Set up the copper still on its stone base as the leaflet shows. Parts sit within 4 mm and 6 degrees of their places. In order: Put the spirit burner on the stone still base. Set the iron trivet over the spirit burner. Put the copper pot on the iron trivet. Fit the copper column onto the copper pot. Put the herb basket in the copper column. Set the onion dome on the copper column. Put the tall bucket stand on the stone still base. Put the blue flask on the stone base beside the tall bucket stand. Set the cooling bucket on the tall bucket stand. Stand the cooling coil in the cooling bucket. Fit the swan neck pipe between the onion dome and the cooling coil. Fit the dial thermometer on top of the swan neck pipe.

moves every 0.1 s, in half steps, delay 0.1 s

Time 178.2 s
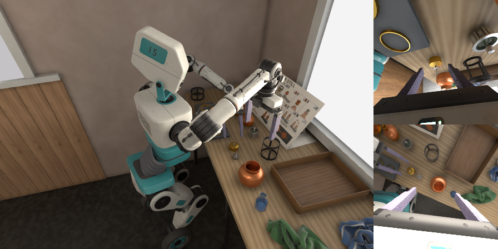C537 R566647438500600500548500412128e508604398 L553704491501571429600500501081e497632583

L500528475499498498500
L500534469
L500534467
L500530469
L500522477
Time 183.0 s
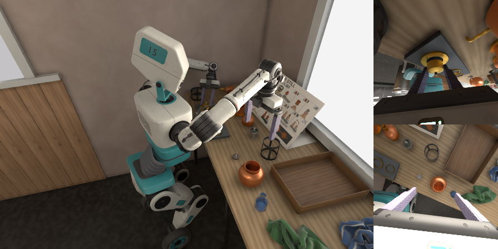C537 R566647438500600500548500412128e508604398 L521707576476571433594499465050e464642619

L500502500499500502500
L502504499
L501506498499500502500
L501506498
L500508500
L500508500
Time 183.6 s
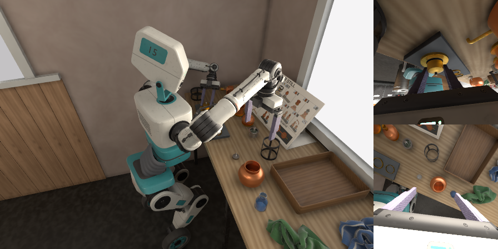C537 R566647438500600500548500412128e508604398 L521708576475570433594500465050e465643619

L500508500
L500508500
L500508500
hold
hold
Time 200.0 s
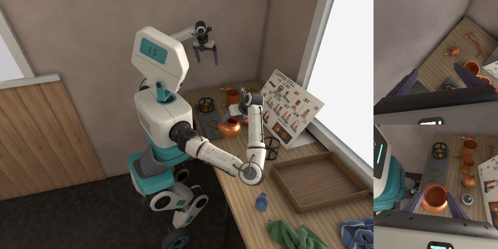C537 R545674500476579556596511526071e556666403 L529653627518595527587497451119e448619613

R467484616504490499500
R469484616502490499500
R469484618501492498500 L500500500
R467484618501492496500
R467486616498494494500e513464619
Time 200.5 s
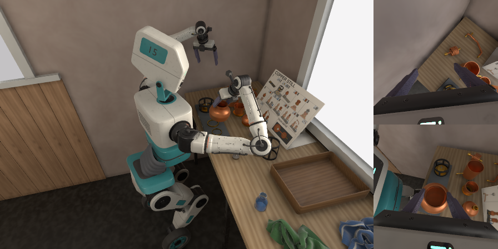C537 R536670531473580553593509535071e568661437 L529653627518595527587498451119e448619613

R469486616498494494500e500458618
R469486616498494492500e489460617
R469488616496494491500e477458618
R469492616496496491500e466458614
R470498613496496491500e457460604
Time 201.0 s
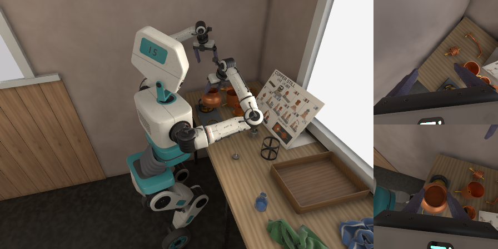C537 R526667563476585548592504540071e564650470 L529653627518595527587497451119e448619613

R476506597498496492500
R483514575498498494500
R491524544499500496500
R499530519
R503528503
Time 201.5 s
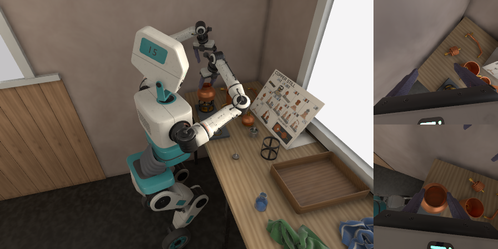C537 R521673580479587545591500541071e556647486 L529653627518595527587497451119e448619613

R504524499
R501512498
hold
hold
R500498500
R500498500
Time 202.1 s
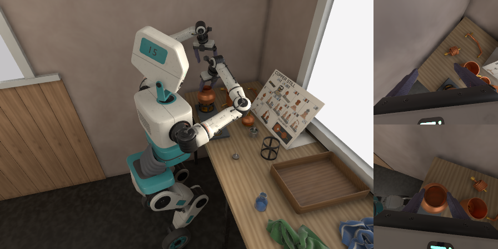C537 R521676580479587545591501541071e557649485 L529653627518595527587497451119e448619613

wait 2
R500500500
R501504502502500499500
R499506502504500501500
R501506502
R500508500
R500508500
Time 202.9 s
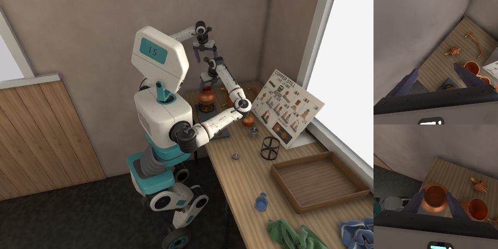C537 R521678581479586547591500541071e558651484 L529653627518595527587497451119e448619613

R499508498
R499508498
hold
R500500500
hold
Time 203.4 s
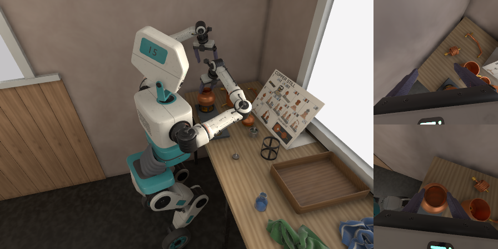C537 R521680581479586547591500541071e558653484 L529653627518595527587497451119e448619613

hold
R500502500500500500515
hold
hold
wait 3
R501492498 L503502497498500501481
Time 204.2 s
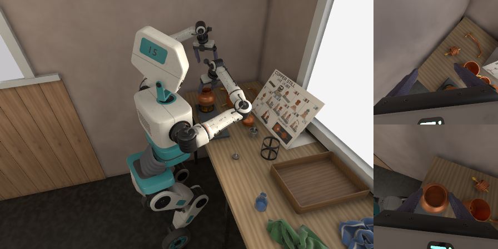C537 R521680581479586547591500541086e558653484 L529653627518595527587497451119e448619613

R503480495 L510506489
R506466490 L519512476497502503500
R506452484 L527520462493506506500
R512450466 L538530447492508508500
R518460442502500499500e522484449 L549536433492508510500
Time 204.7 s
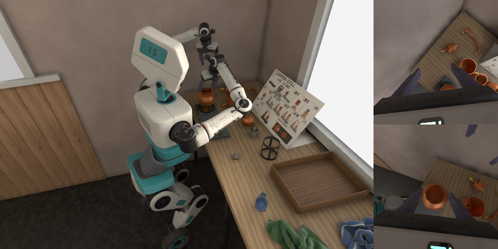C537 R523671576479586547591500541086e558648482 L535658619515596522586499449100e455619611

R525474415504500499500 L554540424492508510500
R530482395504500499500 L558542421492508508500
R530490387 L556542423491508506500
R531494384502498499500 L556544423491508506500e563510463
R531496382502498499500 L556544423491508506500e562514459
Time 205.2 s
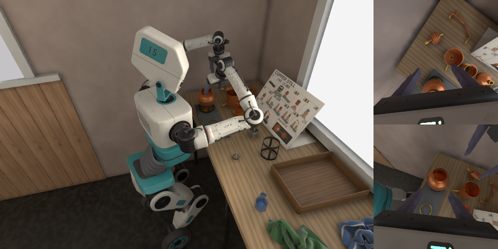C537 R531666549480584550591497541086e567651457 L550669598508599513582502442100e474621602

R530496380502500501500 L556544423491506504500e561518457
R530496380502500499500 L554544424491506504500
R531498382 L553546426493508504500
R531498382500498500500 L553548426493508504500
R531496382502498499500e468518386 L551550427493508504500
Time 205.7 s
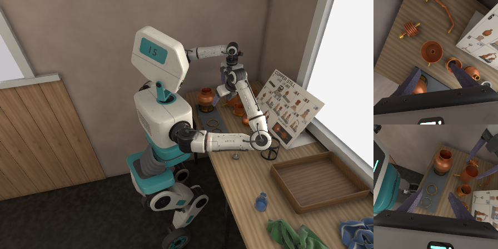C537 R540665517481583553591495541086e566658426 L565682577503600506578501437100e491628589

R529498383e457514385 L546550432493508504500
R527498383502500499500 L539548444492508502500
R526498396 L529542461494506502500
R521498414500498500500 L517532477
R516498436500498500500 L510522489
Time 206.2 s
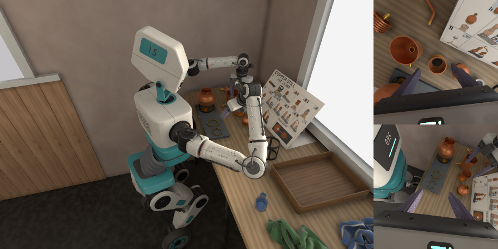C537 R547664488481581555591493541086e553662398 L575694564500600500574500432100e501637577

R510500458 L503516497
R505502478 L502510499
R502500493
hold
hold
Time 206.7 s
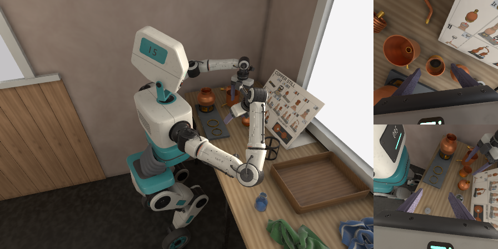C537 R549664482481581555591493541086e549662394 L575696563500600500574500433100e502638577

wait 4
R502502499
hold
hold
hold
L498512499
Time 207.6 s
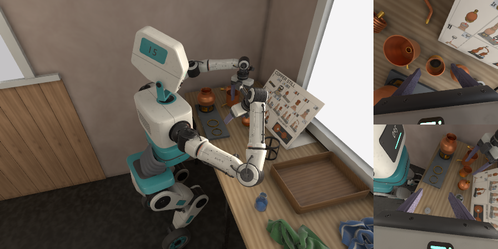C537 R549664482481582555591493541086e549662394 L575696563500600500574500433100e502638577

L498526499
L498542501499500502500
L498548501
L498540501
L500524500
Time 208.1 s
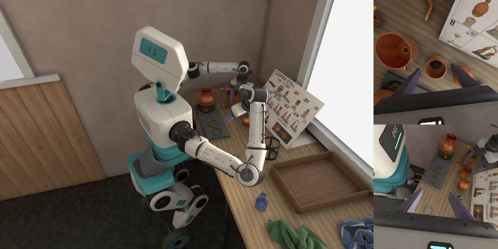C537 R549664482481582555591494541086e549662394 L575705563499600500574500433100e502642580

L500512500
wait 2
L500498500500500500460
L500500500500500500460
L499500498500500500460
hold
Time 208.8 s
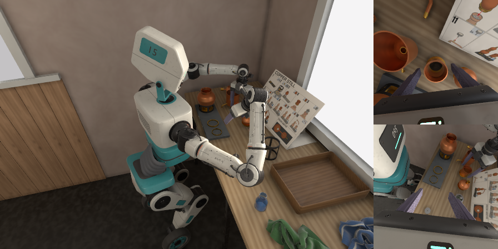C537 R549664482481582555591494541086e549662394 L575707563499600500574500433100e502643580

L500500500
L500500500500500500460
L500500500500500500490
L500500500500500500490
L500500500500500500490
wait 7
L500488500
L500472500
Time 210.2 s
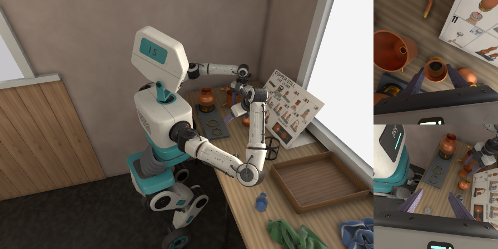C537 R549664482481582555591494541086e549662394 L575707563499600500574500433071e502643580

L497450503501502498500
L491434504503504495500
L476418511506506490500
L460408515509508485500e444430548
L449406520510508483500e429428554
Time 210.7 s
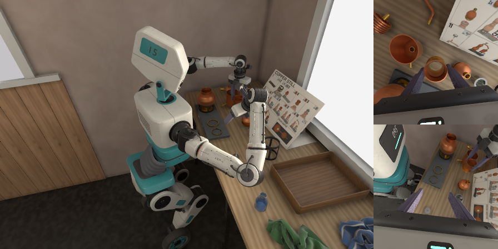C537 R549664482481582555591494541086e549662394 L570688565507600504571498429071e494631586

L440410522509508485500e425438553
L432414524505506488500
L422420527502500493500
L412430527499494502500
L404440528494488510500
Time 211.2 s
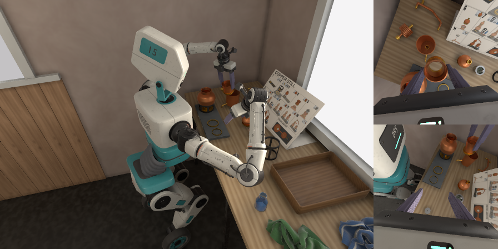C537 R549664482481581555591494541086e549662394 L550665572517598508569494428071e474617599

L396454528490482515500
L393466524487478520500e444490529
L406482521489480520500e451496525
L426498518490484517500e461504523
L455516510495490512500
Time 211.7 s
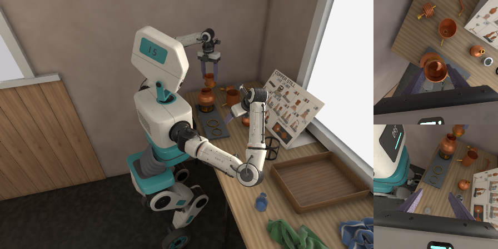C537 R549664482481582555591494541086e549662394 L524658578502600500580498440071e459616607

L483526505
L496526501
L500522500498500501500
L500514500
hold
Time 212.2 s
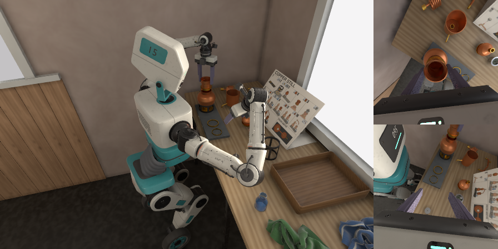C537 R549664482481582555591494541086e549662394 L522664578500600499581499442071e457618610

hold
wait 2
L500502500
L499506498502500499500
L500508500
L500508500
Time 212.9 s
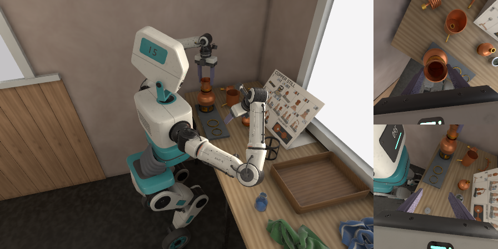C537 R549664482481582555591494541086e549662394 L522665578500600500581500442071e457619610

L500508500
L500510500
L500510500
L500508500
L500508500
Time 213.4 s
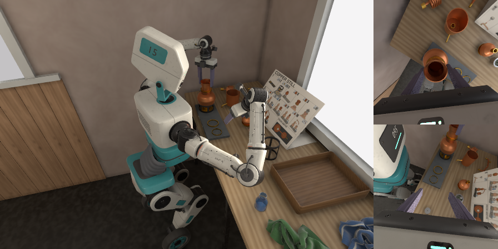C537 R549664482481582555591494541086e549662394 L522668578500600500581500442071e457620611

L500508500
L500506500
hold
hold
L500502500501500502514
hold
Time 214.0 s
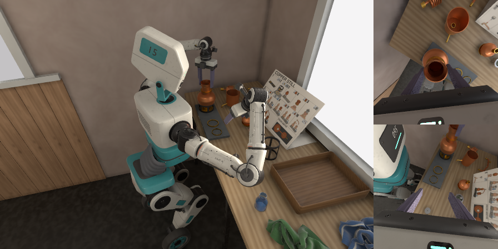C537 R549664482481582555591493541086e549662394 L522669578500600500581500442071e457620611

L498502501500500500500
hold
hold
hold
R505504503500502500460 L500492500
R513510509498506501460 L500476500
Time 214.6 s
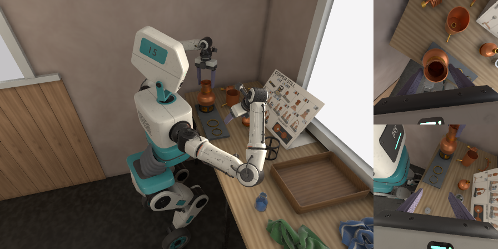C537 R549664482481582555591493541086e549663394 L522669578499600500581500442085e457620611

R529520517494514502460 L502456499
R546530527490524503500 L502436499e498470478
R562540537488530503466 L506438515498500492500e481466482
R574550547486534502500 L514458538493502481500e460490506
R582558551484536502500 L526486568488502476500e459522532
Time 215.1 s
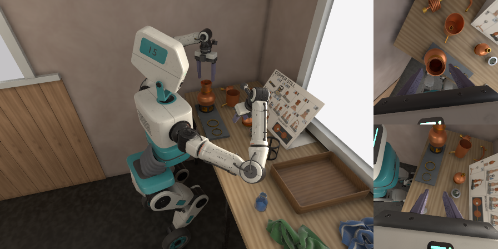C537 R561672489489585551597498523046e555664401 L523656580504600499581496442085e454615609

R582560553482538501500 L540506597487502474500e461540541
R579562549482538501500 L546516612490502478500
R572562545484538500500 L548518618494502485500
R557558537485532500500 L543518609498502492500
R538546527491522498500 L534518590502502499500
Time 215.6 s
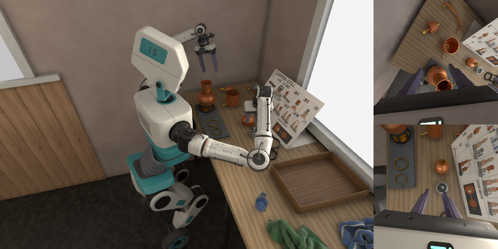C537 R581689502503593537599501489044e563667417 L534658608522597489577475441085e451625616

R522532519495512497500 L524514566
R511522510 L513508542
R503512505 L506504521502500501500
L502502508
hold
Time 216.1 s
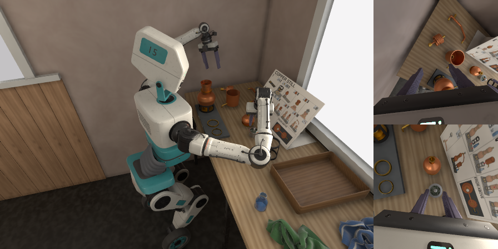C537 R585696506506594534598500481044e564668420 L538661621521597489577477440085e457626615

hold
hold
hold
R501510504
R501524510
R502538516
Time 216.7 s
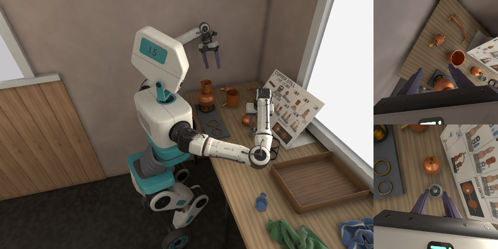C537 R586698507507594534598500481044e564669420 L538661621521597490577477440085e457626615

R503544518
R502536514
R500522508e500500500
R501510504e499498496
hold
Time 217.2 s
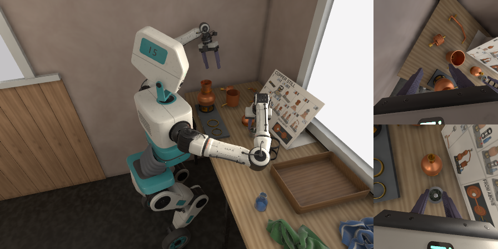C537 R586706510507594534598500481044e564672420 L538661621521597490577477440085e457626615

hold
R500500500500500500460
R500500500500502500460
R500500500500502500460
hold
R500500500500500500468
